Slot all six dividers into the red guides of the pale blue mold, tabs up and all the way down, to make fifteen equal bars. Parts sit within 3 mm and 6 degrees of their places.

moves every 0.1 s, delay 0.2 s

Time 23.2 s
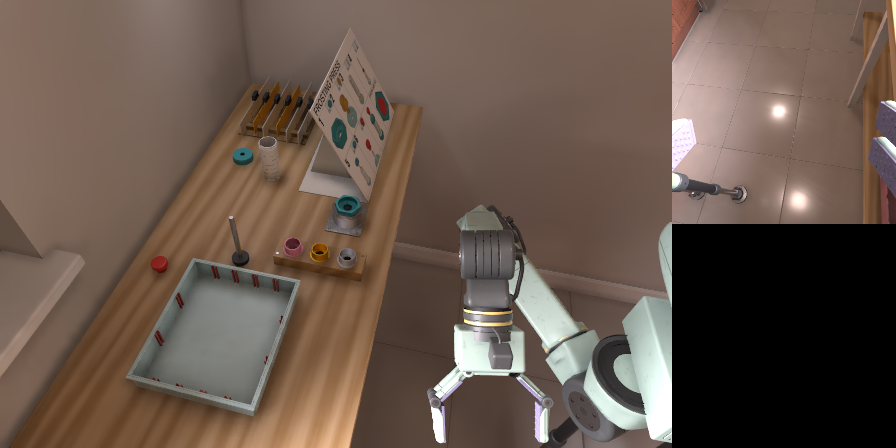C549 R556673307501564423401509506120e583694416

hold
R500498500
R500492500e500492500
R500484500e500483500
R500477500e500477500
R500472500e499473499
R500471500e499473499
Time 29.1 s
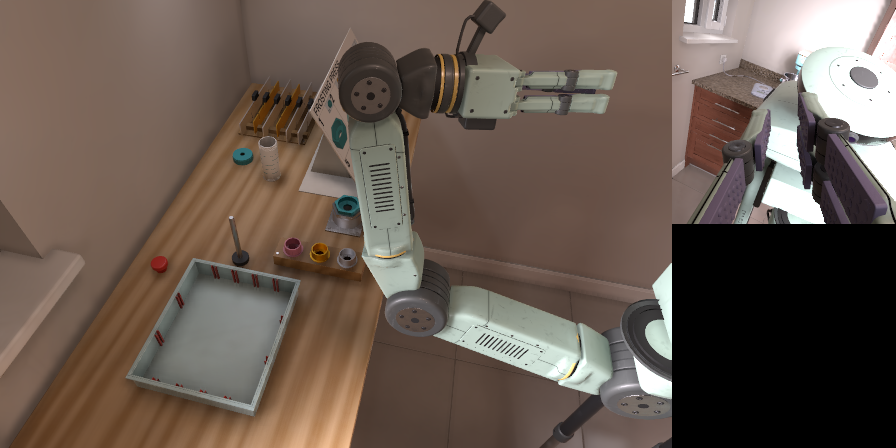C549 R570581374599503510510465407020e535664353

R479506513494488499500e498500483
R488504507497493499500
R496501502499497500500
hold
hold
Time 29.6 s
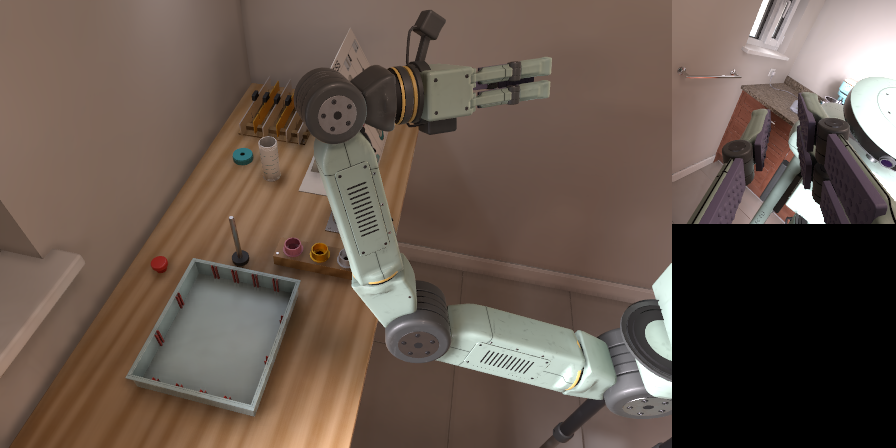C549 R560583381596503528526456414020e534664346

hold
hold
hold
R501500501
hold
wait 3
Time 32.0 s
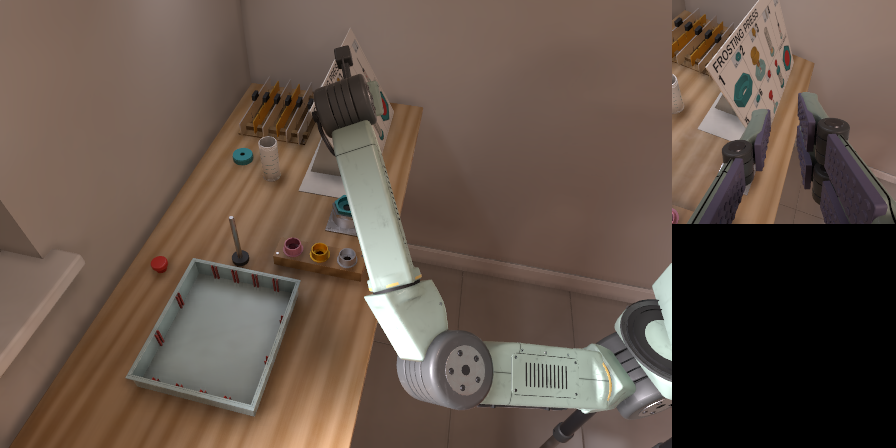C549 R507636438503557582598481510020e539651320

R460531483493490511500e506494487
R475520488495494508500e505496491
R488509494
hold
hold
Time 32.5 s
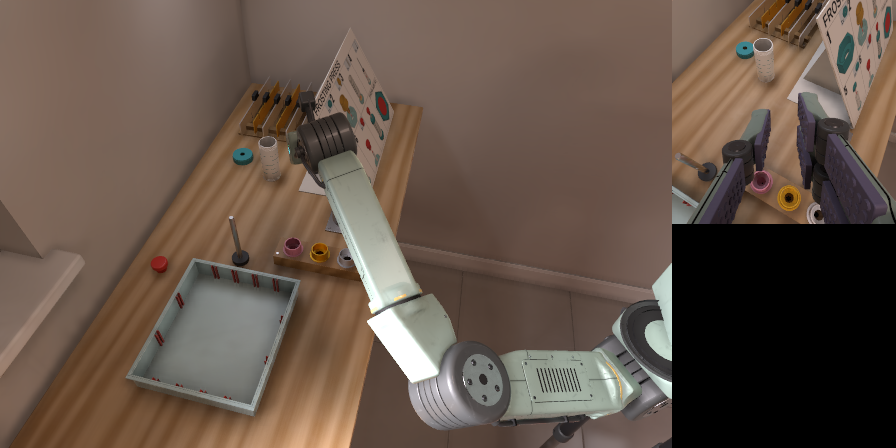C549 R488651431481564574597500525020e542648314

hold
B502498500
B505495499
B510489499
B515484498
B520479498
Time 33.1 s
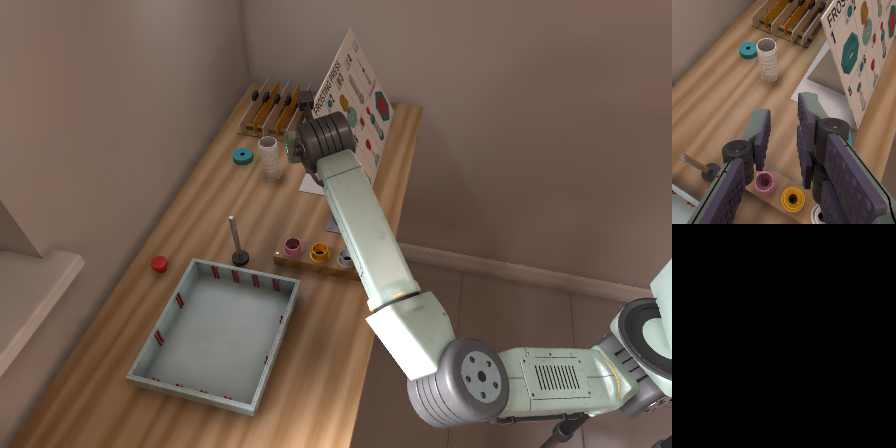C549 R487651433481564574597500525020e540648316

B525475497
B529470497
B532467497
B536463497
B538460496
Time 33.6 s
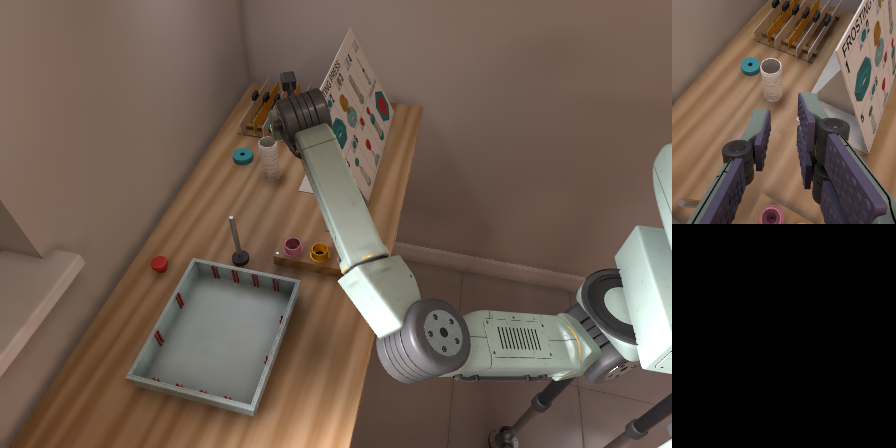C549 R478651451482564575597500524020e529648334

B540457496
B542456495
B543456495
B544455495
R499501500 B543455496
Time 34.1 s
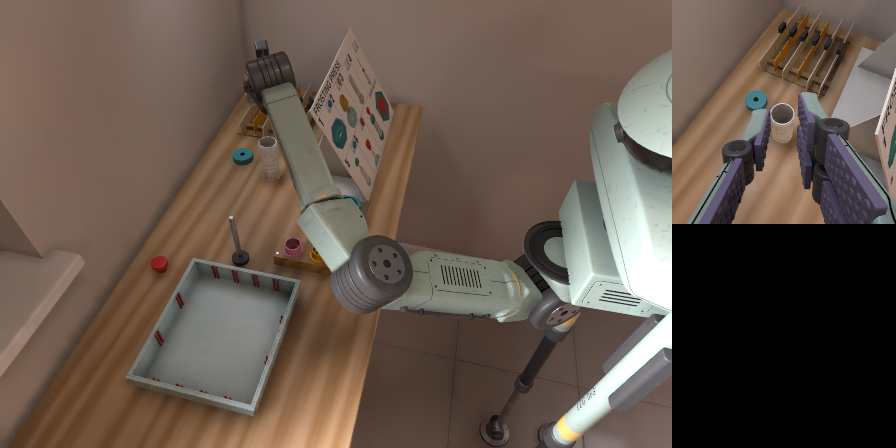C549 R463651480483564575597500523020e513648361

B543455496
B541456496
B540458496
B537461496
B535465496
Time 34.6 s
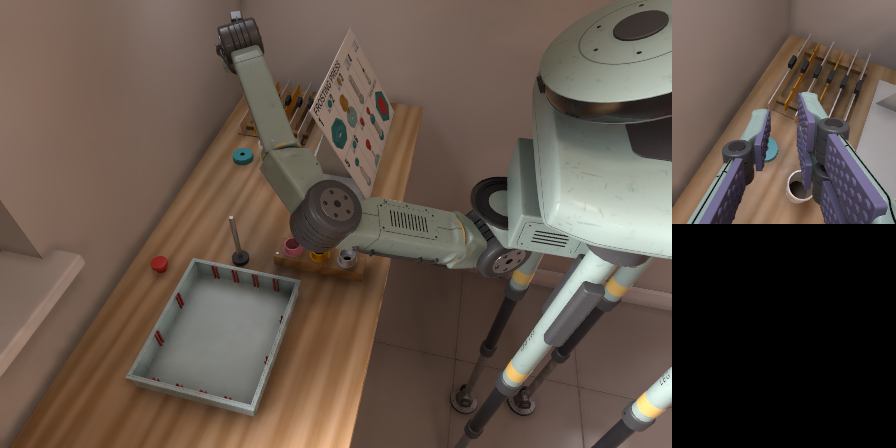C549 R448651509484564575598500521020e496648390

B530469497
B527472497
B522476498
B518481498
B513486499
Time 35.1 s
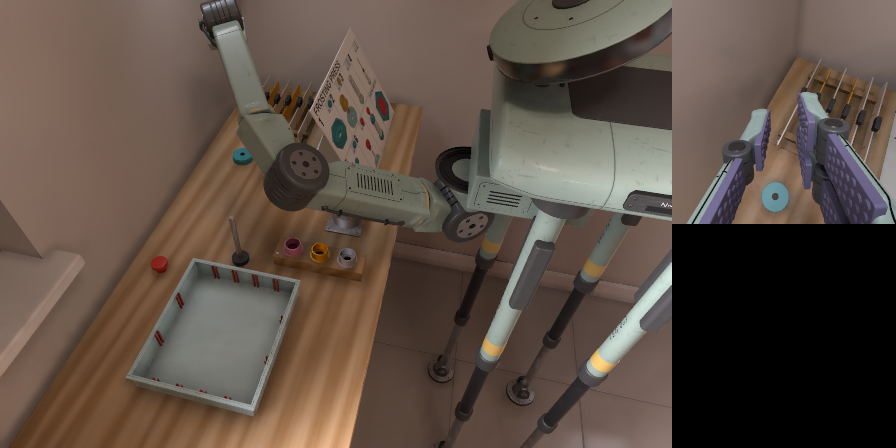C549 R438651530485564575598500520020e485648411

B508492499
hold
hold
hold
hold
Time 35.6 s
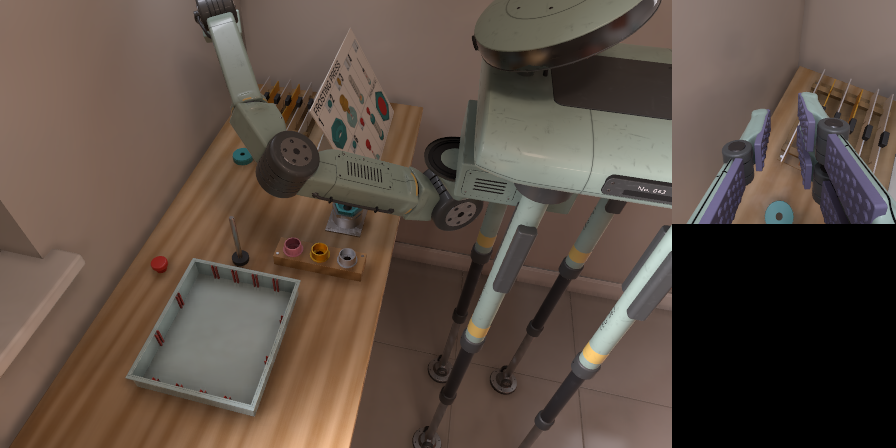C549 R435651535485564575598500520020e482648416

hold
R501498503500501500500
R503497508500502500500
R507504517500504500500
R510515525500506500500
R513528533500508500500
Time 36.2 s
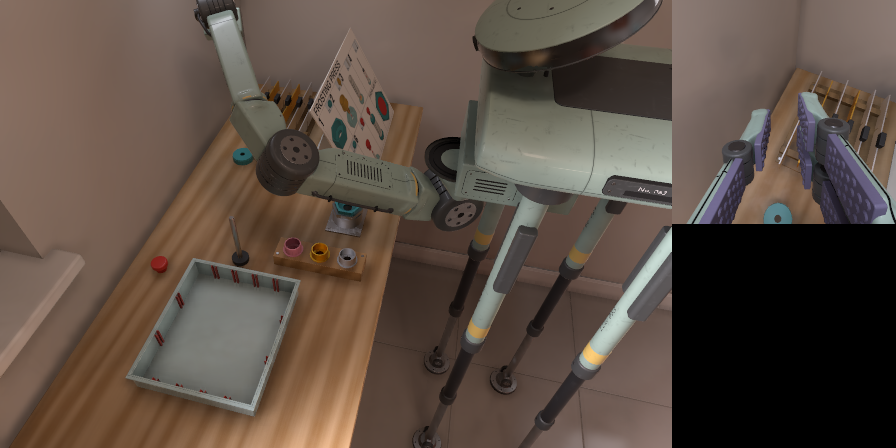C549 R437651539487564576599500517020e481649419

R514536538500509500500
R515540539501509500500
R515542539501510500500
R515543536500510501500
R514544536500510501500
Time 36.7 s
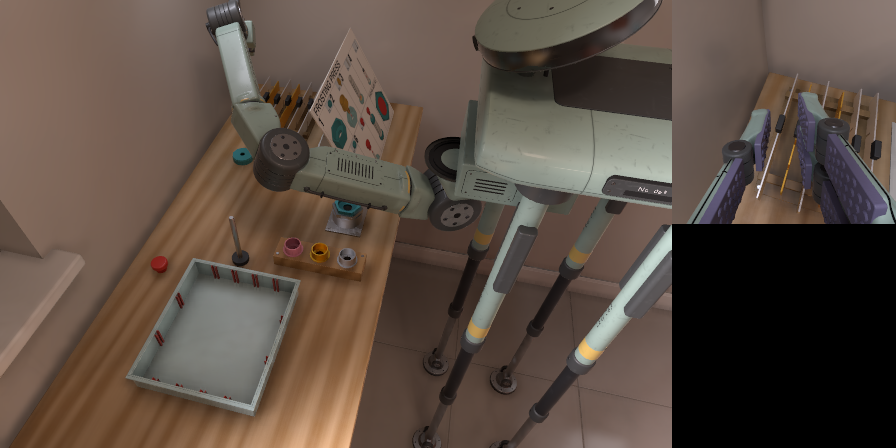C549 R444669558500564577600499501020e476659431

R514545534501510500500
R512545531501509500500
R510540525500508500500
R508535520500507500500
R505525512500505500500
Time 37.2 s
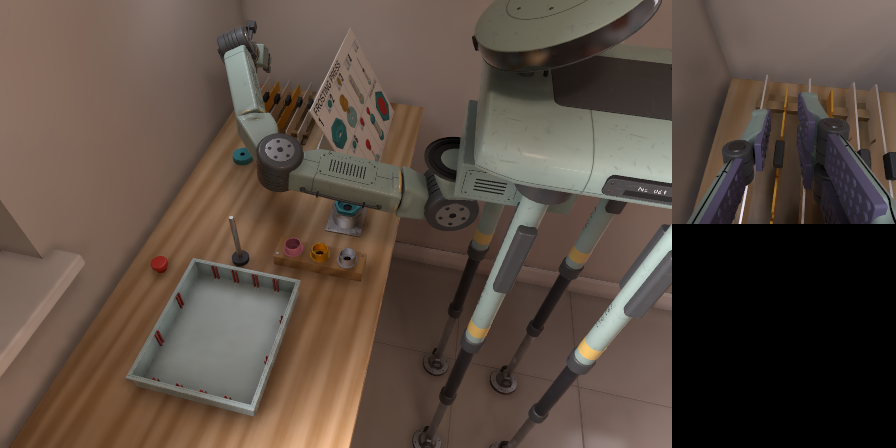C549 R451692574513564576599500484020e474673445

R503516505500503500500
R501506501
R500502500
hold
hold
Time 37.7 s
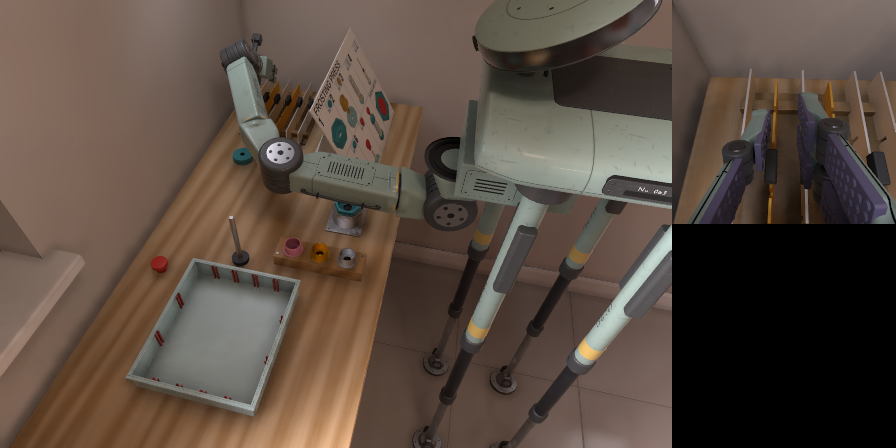C549 R452700578517564575598500478020e474678449

R494511499500501501500
R488522499500502501500
R490529500
R496529500
R501526500
R500524500
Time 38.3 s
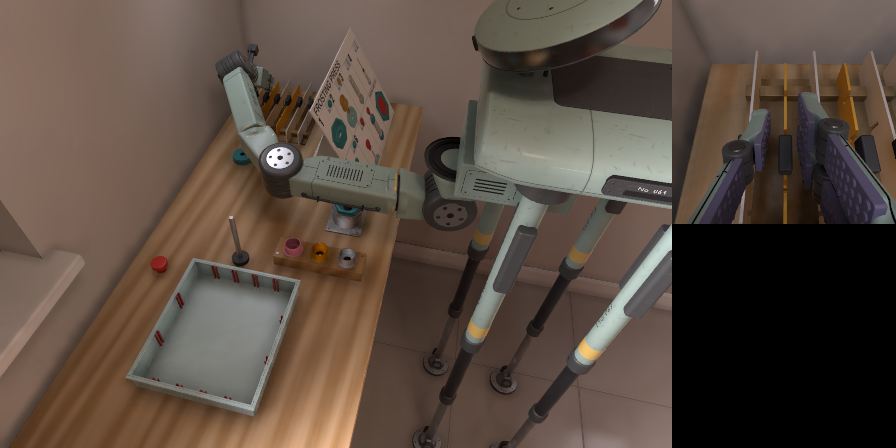C549 R449710578518564575597500476020e474684450

R500518500
R500513500
R500507500
R499504500
hold
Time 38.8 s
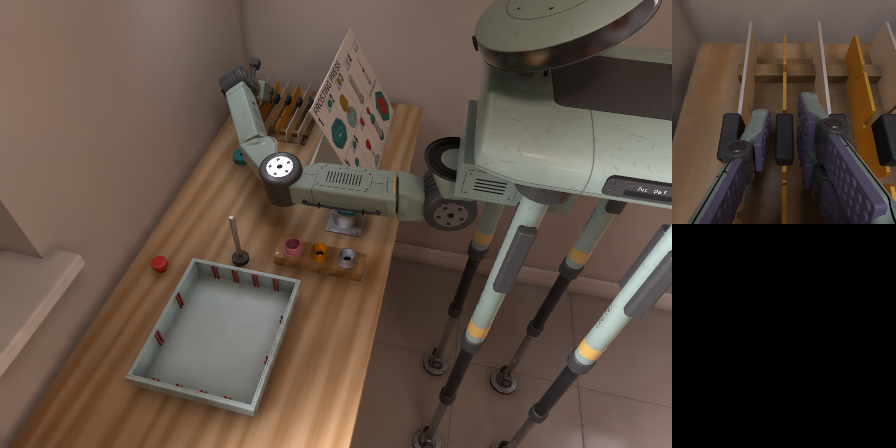C549 R449718578518564575597501477020e474688449

hold
R501500500500500500480
hold
hold
hold
hold
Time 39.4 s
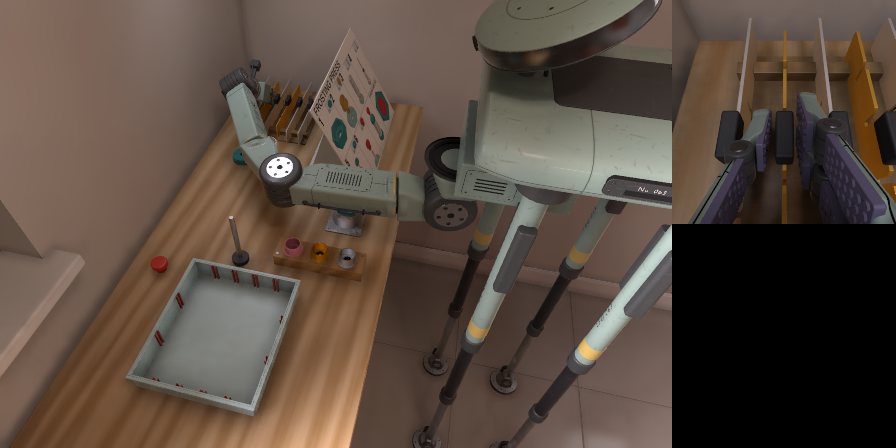C549 R449719578518564575597501477012e474689449

hold
hold
hold
hold
R500497500
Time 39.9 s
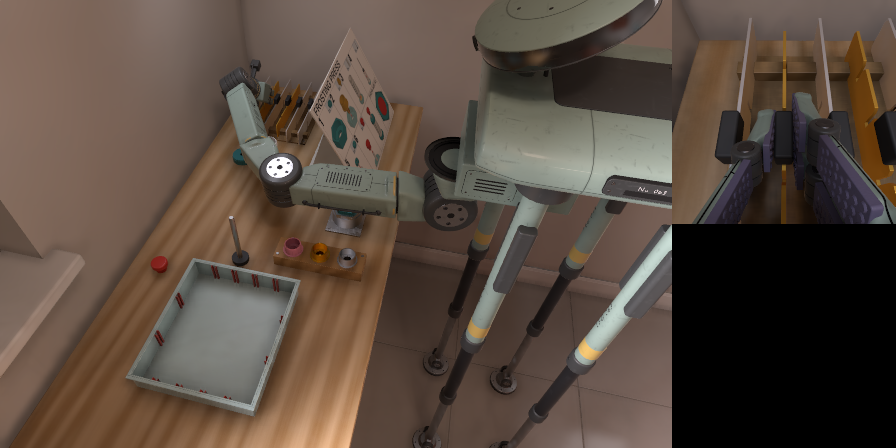C549 R449719578518564575597501477011e474689449

R500492500
R500483500
R500475500
R500467500
R500464500
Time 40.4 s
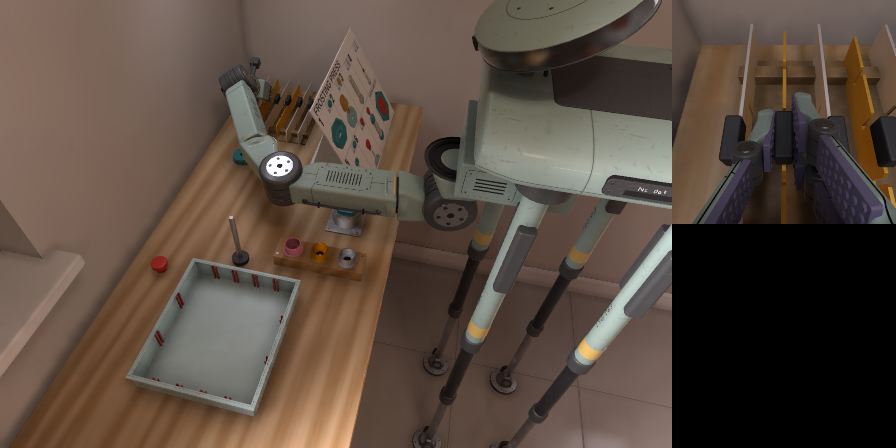C549 R449714578518564575597500477011e474685449

R500467500
R501475500
R500486500
hold
hold
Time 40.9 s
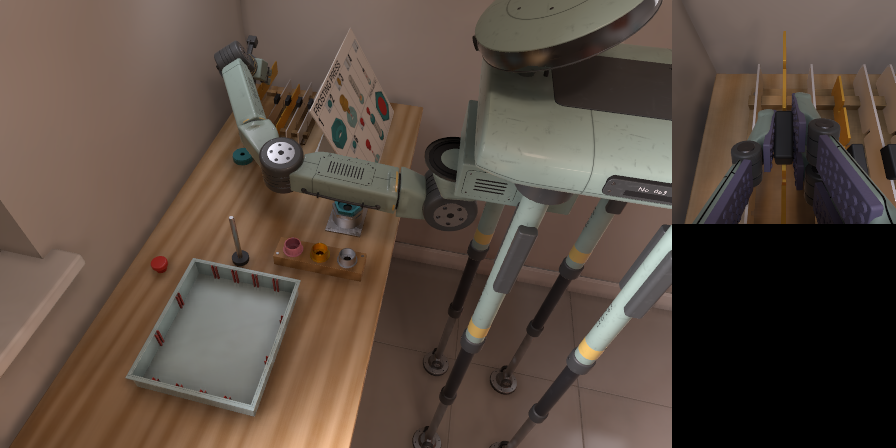C549 R449699577518564575597501477011e475678451

hold
R500495499500499500500
R500488496500498500500
R499480487500495500500
R499474477500493500500
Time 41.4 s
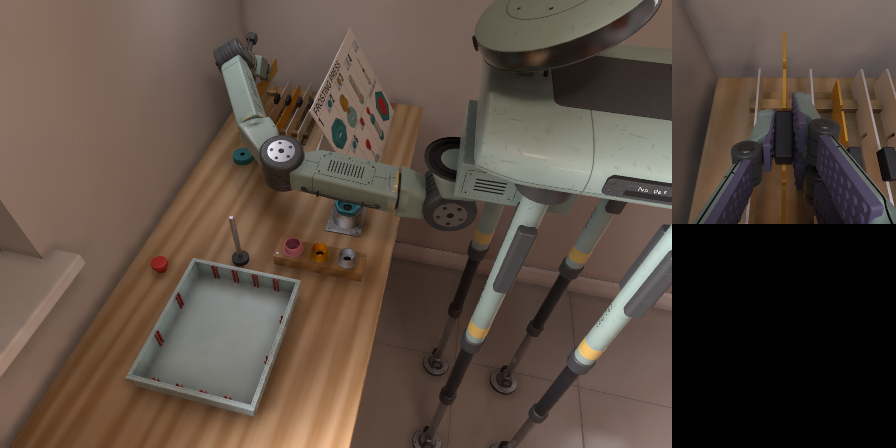C549 R449698577517564575597501478011e475677450

R498472464500491500500
R498472454500490499500
R498476447500489499500
R498479445500489500500
R497482443499489500500
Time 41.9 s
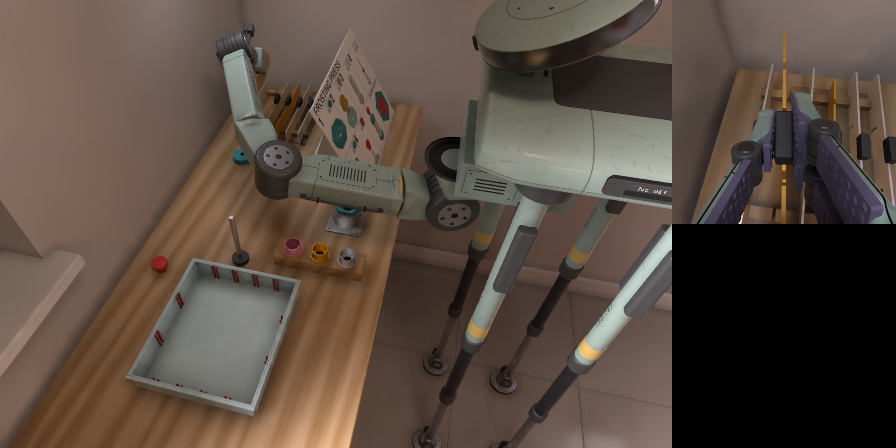C549 R448685561505564577600501493011e474667428

R497484442499489499500
R497486442499489499500
R498488443499490499500
R498489442499489500500
R497490442500489500500
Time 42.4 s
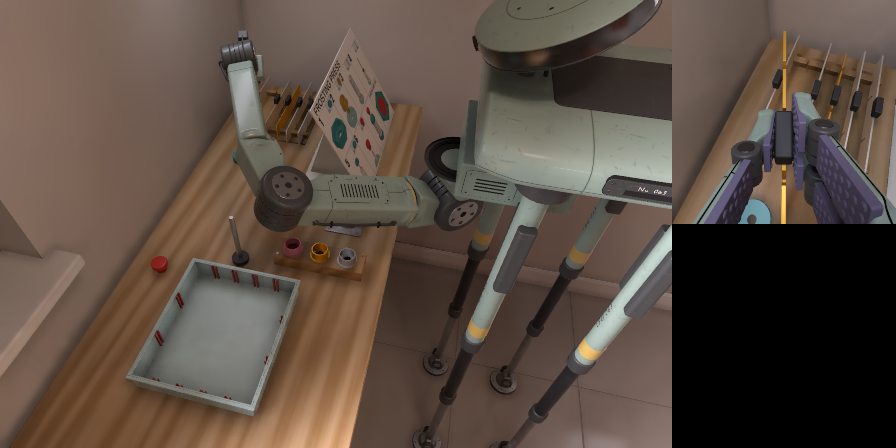C549 R447676531489564576599501514011e483660399

R497490440500489499500
R497491441499489499500
R497492441499489500500e536493459
R497494441499489500500e537496462
R496494440500489499500
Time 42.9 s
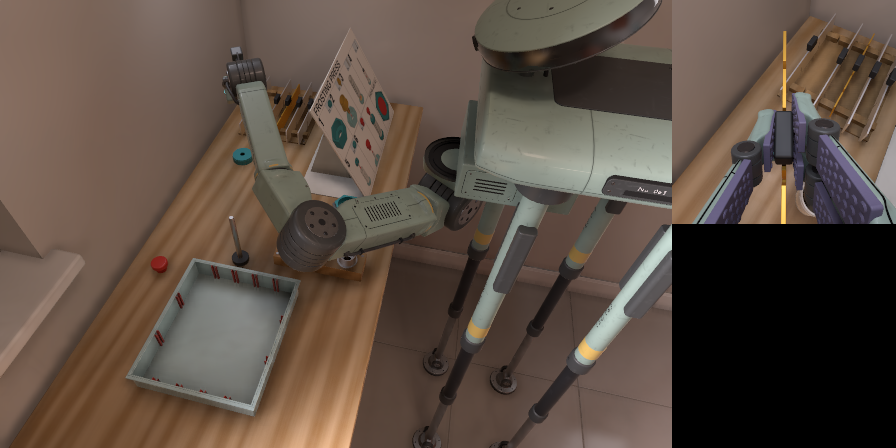C549 R446671501474565572594501533011e499656375

R496496441500489499500
R496496440499488499500
R497497440499488500500
R497497439499488500500
R497499439500489500500
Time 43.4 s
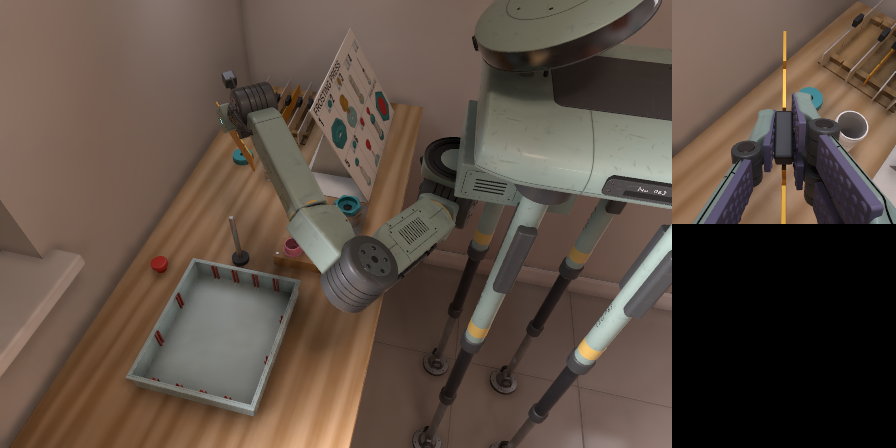C549 R444669471461565565586500552011e519658358

R497500440500489499500
R497501440500488499500
R497501441499488499500
R497503440499489500500
R497505440499489500500
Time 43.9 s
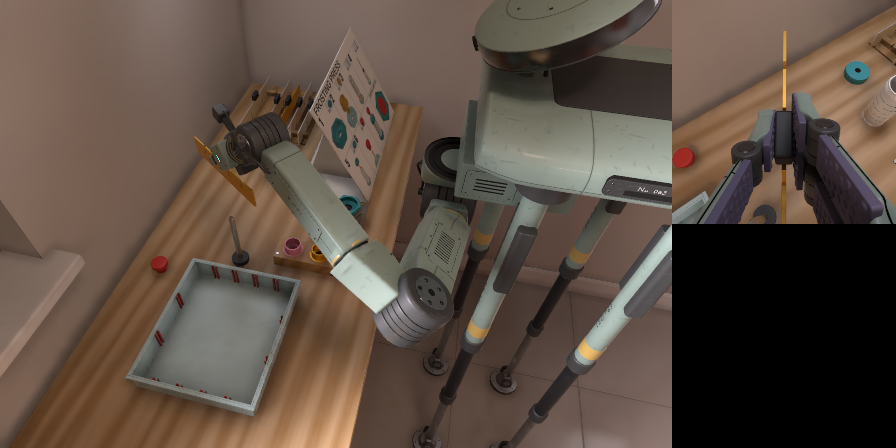C549 R443669439448565555573500569011e538663348

R497506440500488500500
R498508441500488499500
R498510441499488499500
R497512442499488500500
R497514442499488500500
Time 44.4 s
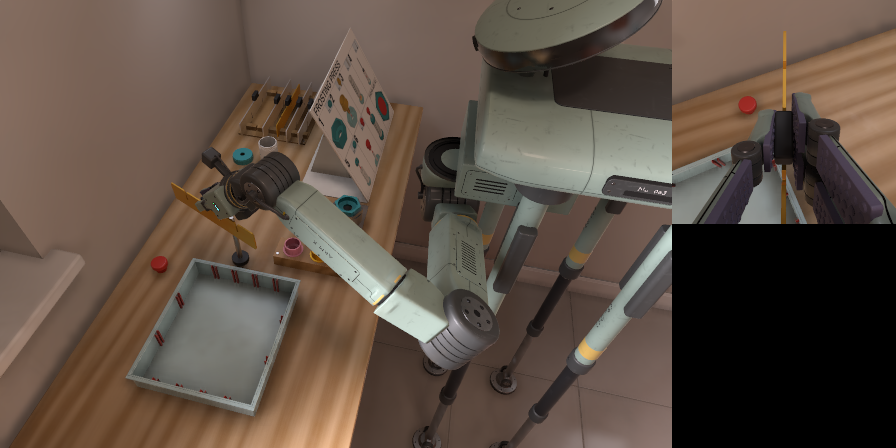C549 R442672408439566543557500582011e554670344

R498518444500489500500
R498522445500489499500
R498529449500488499500
R499534454499488500500
R499536467499490500500
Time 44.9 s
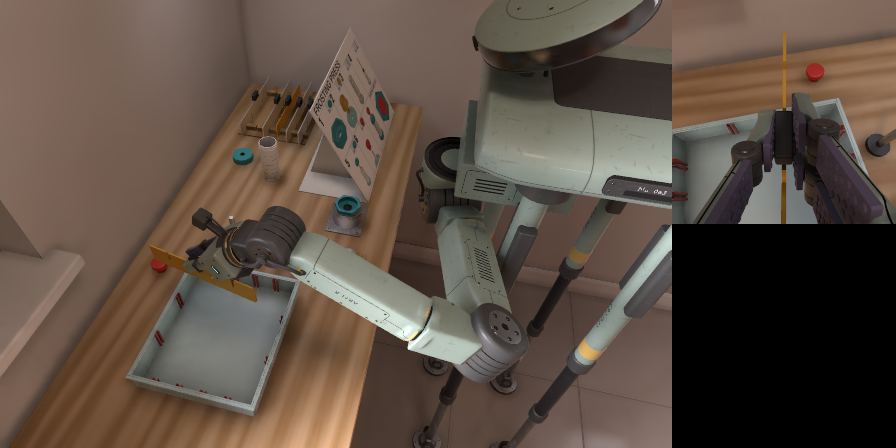C549 R440682379431566530540500592011e565677343

R499534479500492500500
R500527490500494500500
R501518497500496500500
R501508500e502497499
R500502500
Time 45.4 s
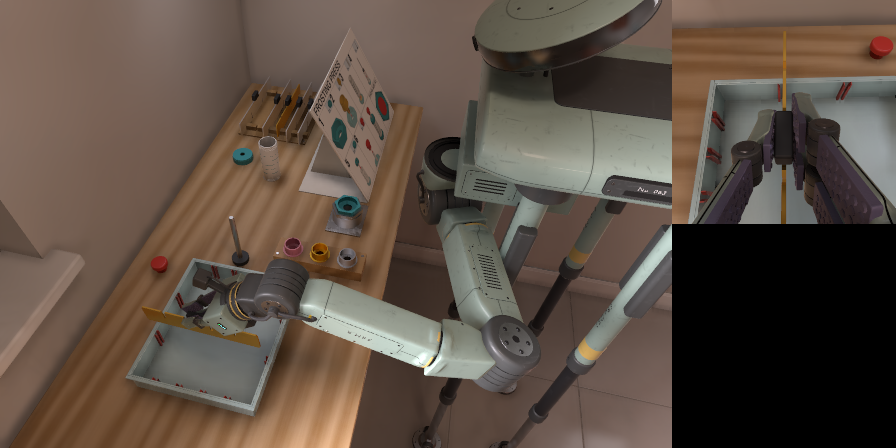C549 R440698366428566519526500597011e570684343

hold
hold
R502503500500499500500
R504507500
R504510500499499500500
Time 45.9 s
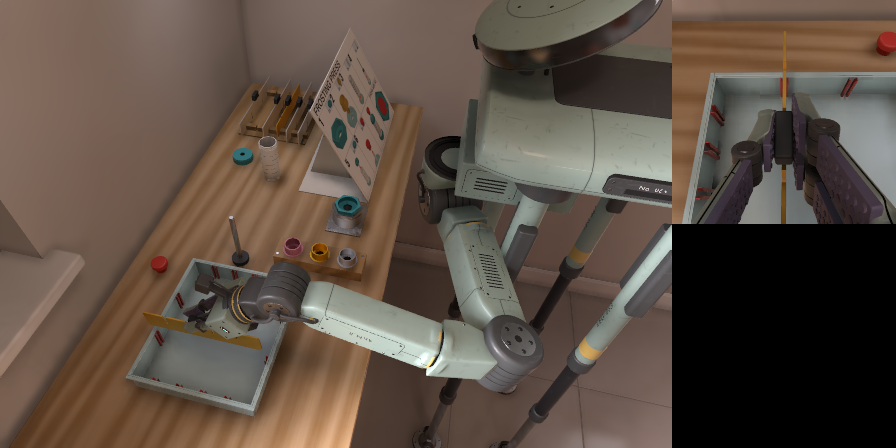C549 R440700366428566518524500597011e571683343

R501512501
R500513501
R500513500
R500511499
R500507500
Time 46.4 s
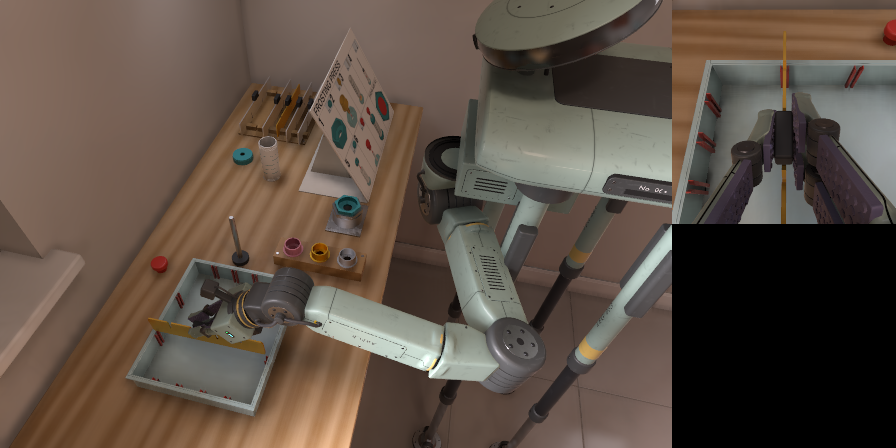C549 R441706366427567517523501597011e573686343

R499506500
R499507500
R499507500501500501500
R500508500501500502500
R500510500501500502500
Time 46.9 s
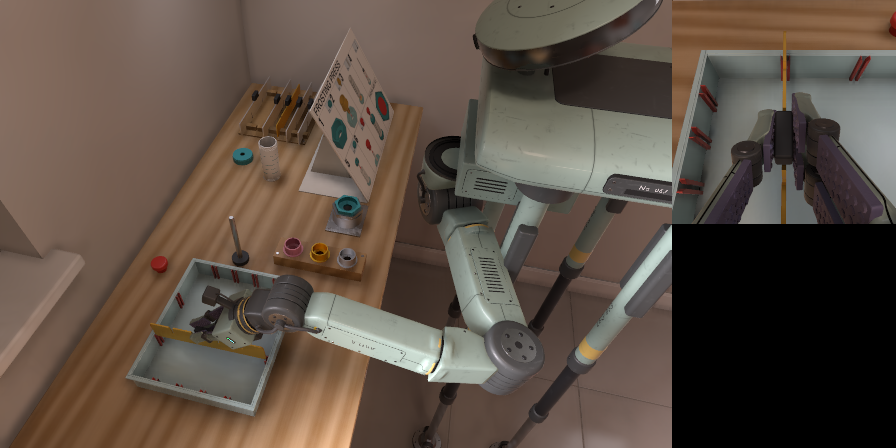C549 R441710366427566517523501597011e573688343

R501512500500500502500
R500513501500500502500
R500514501
R500511500
R500511500
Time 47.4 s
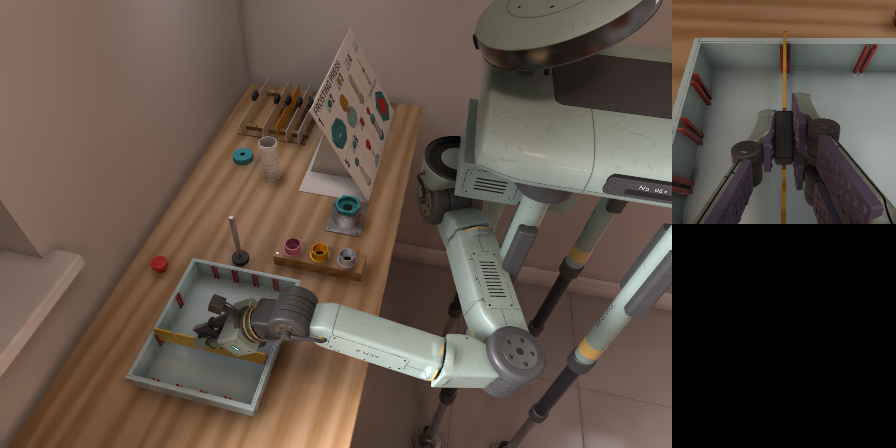C549 R441716366425564518523501597011e575693344

R500508500
R500505500500500500510
R500502500500500500509
hold
hold
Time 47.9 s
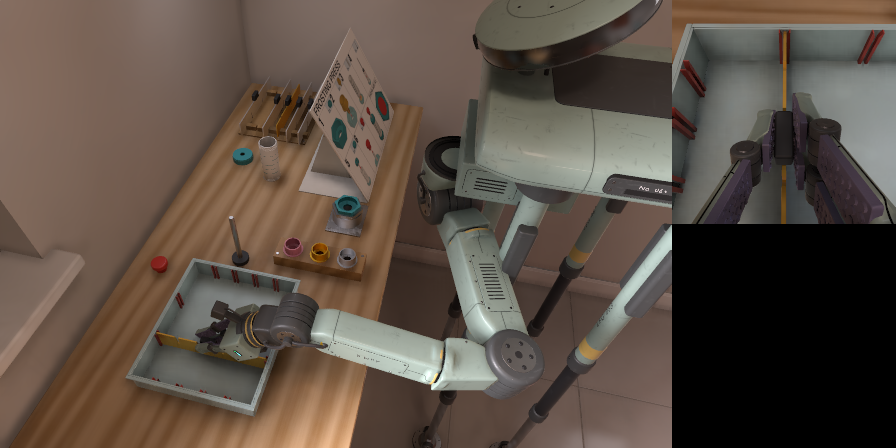C549 R441719366425564518523501597017e576695344

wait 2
R500495500
R500489500
R500478500
R500468501
R500457505500503500500
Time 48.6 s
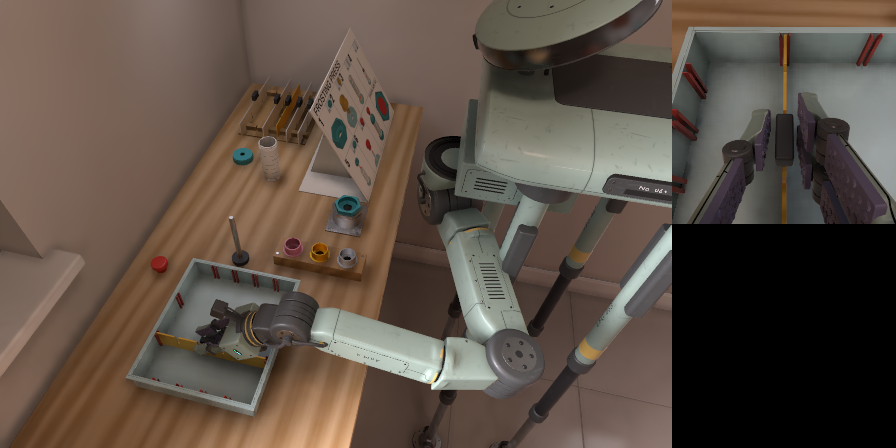C549 R441716366425564518523501597020e575693344

R501451512500507500500
R503453525500510500500
R504457538500512500500
R505465547500513500500
R505471552500512500500
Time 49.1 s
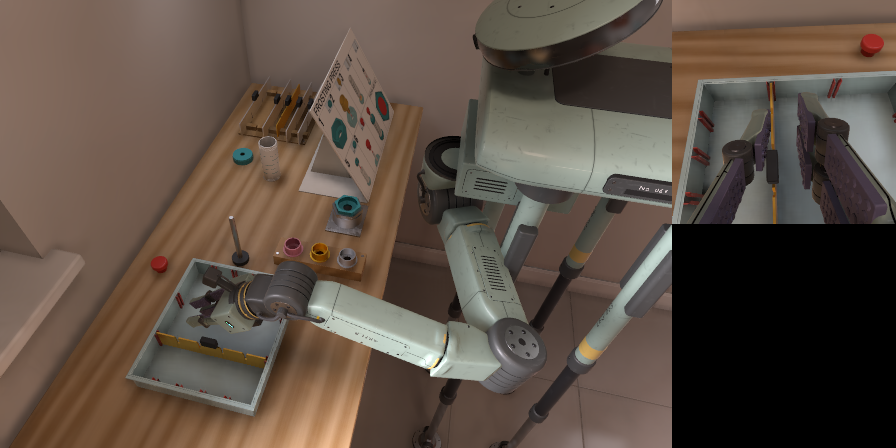C549 R442694373427564525533501594020e571682343

R506478554501512500500
R507481557501512500500
R506485557500512500500
R506487557500512500500
R507490558500512500500
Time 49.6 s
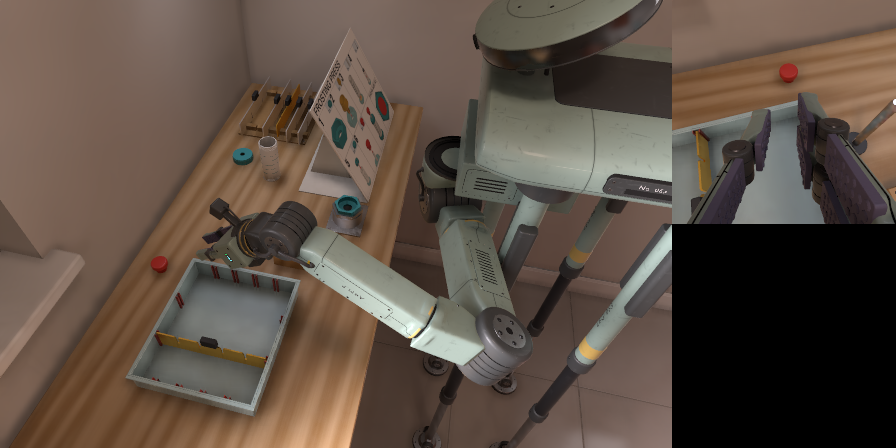C549 R445681401434564540552501585020e561675343

R507491558501512500500
R507493560500512500500
R507494558500512500500
R507496560500512499500
R507496559501512500500
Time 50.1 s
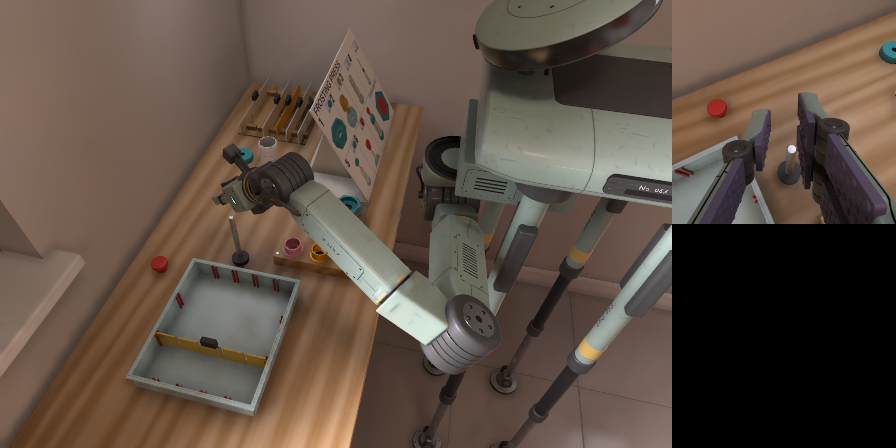C549 R449676431444565552569501572020e546668345

R507498558501512500500
R507499558500512500500
R507500559500512500500
R507500559500512500500
R507501557500512500500
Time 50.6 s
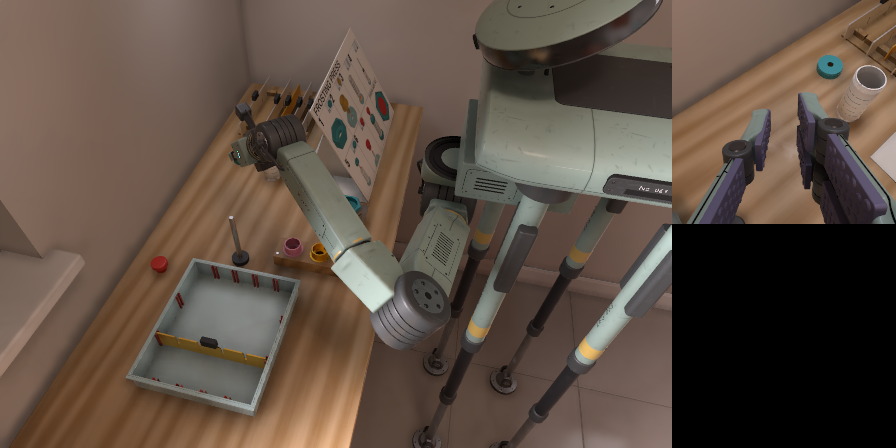C549 R452675462457565563583501556020e525661354

R507502559501512500500e461488530
R507504559501512500500e462490533
R507504558500511500500e462493535
R508505559500512500500e461496539
R507506559500512501500
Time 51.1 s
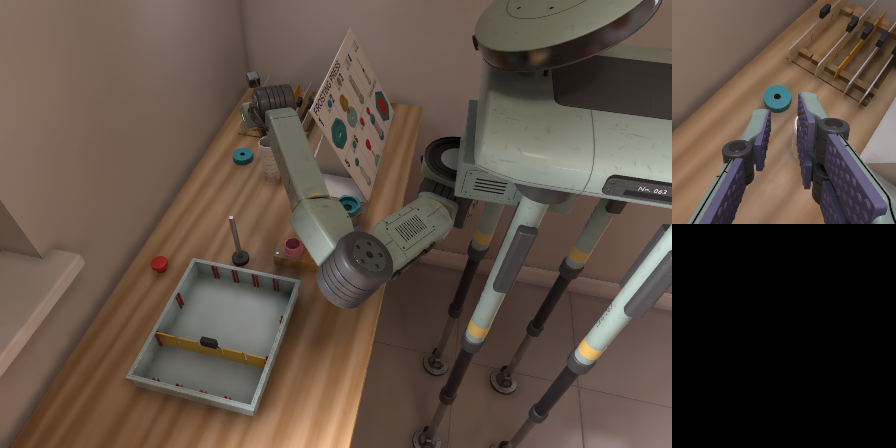C549 R456676492472565570593500537020e505656370

R506507558501512501500
R506508557501511500500
R507509556500511500500
R507510558500512500500
R506512557500511500500
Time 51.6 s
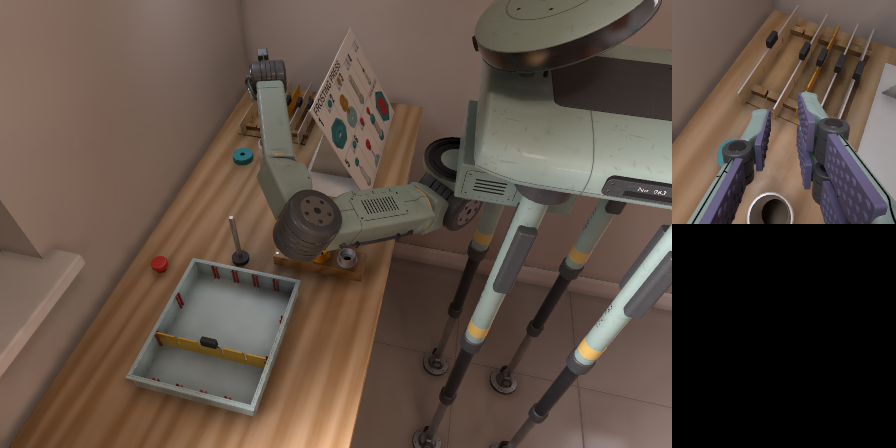C549 R460679523488565575599500517020e487656393

R506515557501511500500
R506516555501511501500
R506519556500512501500
R505523553500511500500
R505525548500510500500
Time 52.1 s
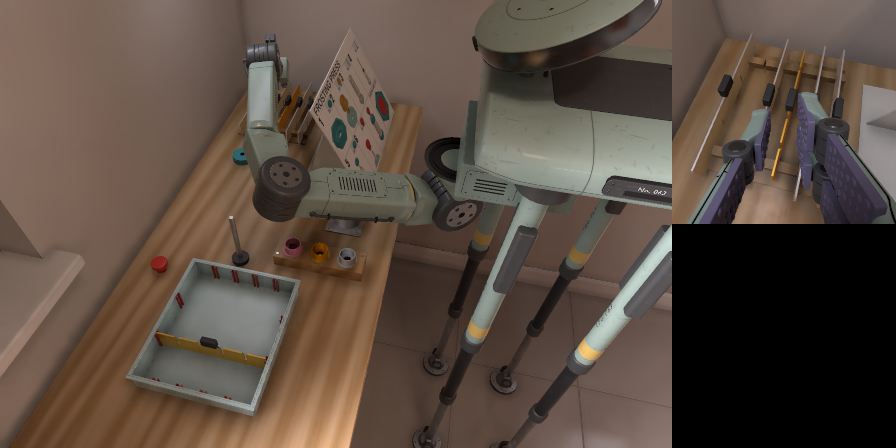C549 R464686553504566575600500495020e476663422

R504527538500509500500
R503527527501508501500
R500522514501505500500
R499515505
R499507501500501500500
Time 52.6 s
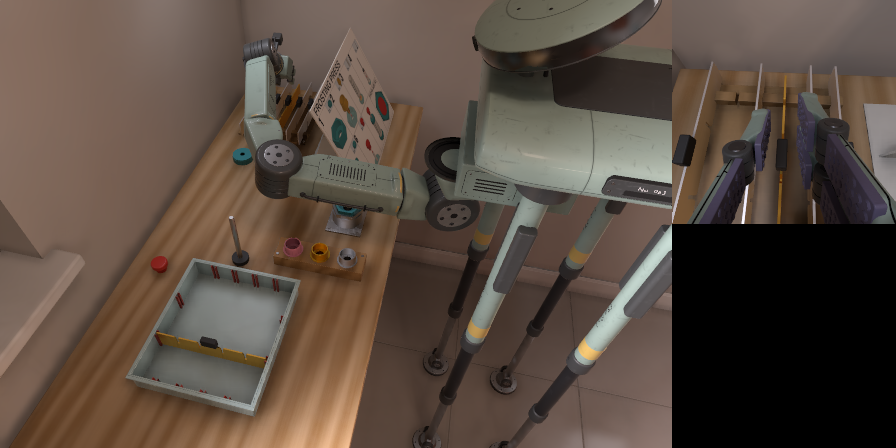C549 R467699573517566573598500478020e474674441

R500503500
hold
hold
R499509499
R499519499
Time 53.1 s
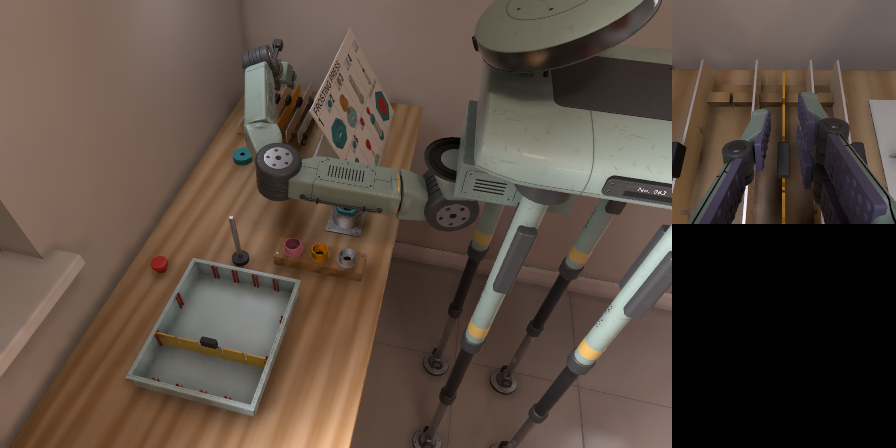C549 R467702574518566573597500476020e473675441

R500528499
R500529499
R500527499
R500521500
R500514500
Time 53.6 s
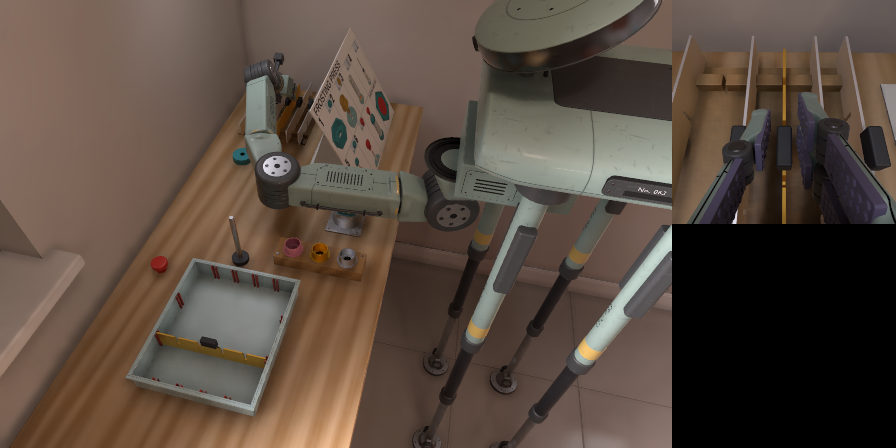C549 R466715573518566573597500476020e473682440

R500509500500499501500
hold
R500501500500500500500
hold
R500500500500500500480
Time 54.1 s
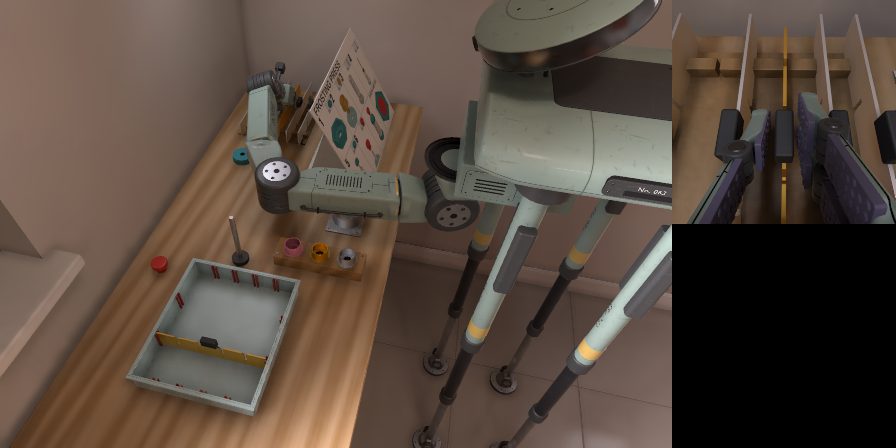C549 R466719573517566573597500477020e473684439

hold
hold
hold
hold
hold
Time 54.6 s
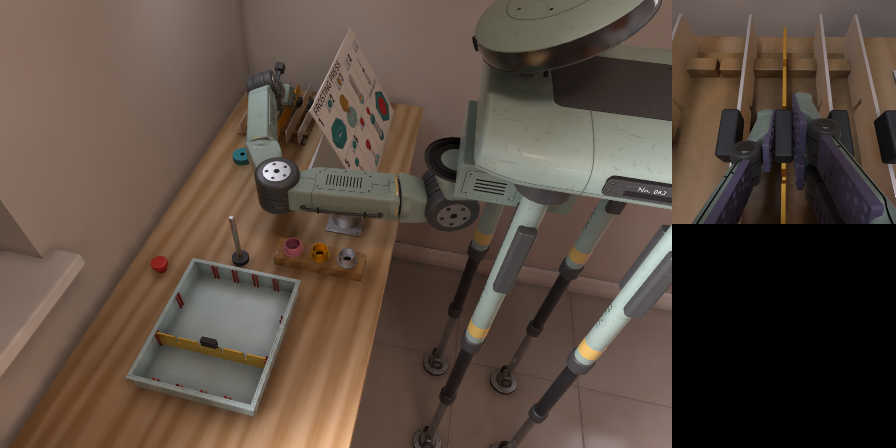C549 R466719573517566573597500477011e473684439

hold
hold
hold
R500497500
R500492500
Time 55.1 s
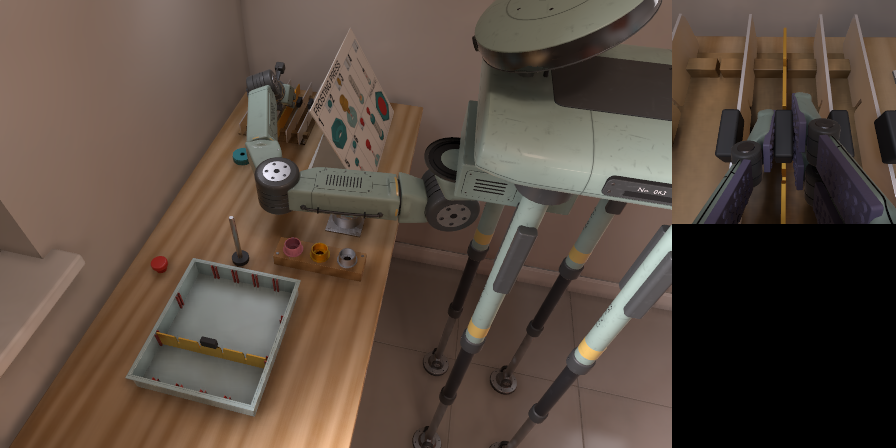C549 R466719573517566573597500477011e473684439

R500483500
R500475500
R500467500
R500464500
R500468500
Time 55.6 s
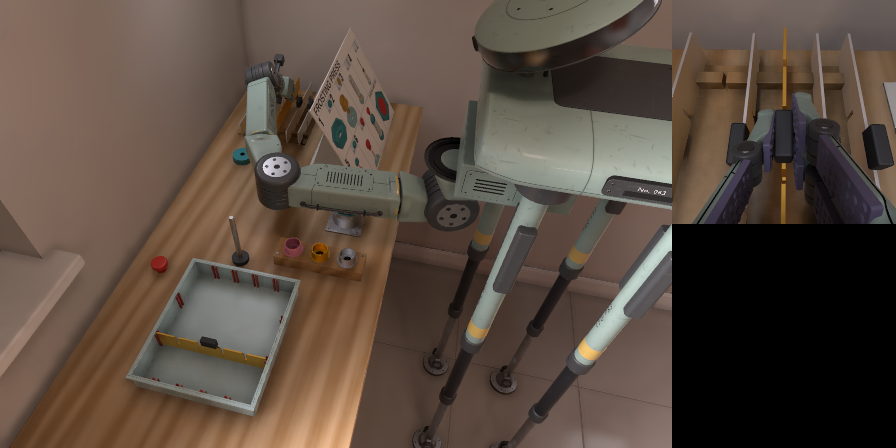C549 R466709573517566573597500477011e473679440

R500476500
R500487500
hold
hold
hold
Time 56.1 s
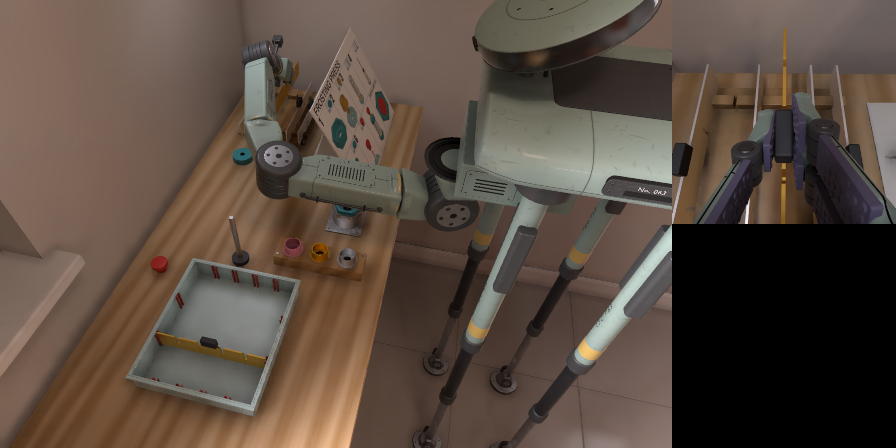C549 R466699573517566573597500477011e474674441

R499494499500499500500
R498487496500497500500
R494477487500494500500
R488471476500491500500
R483469464500490500500
R480471456499488500500
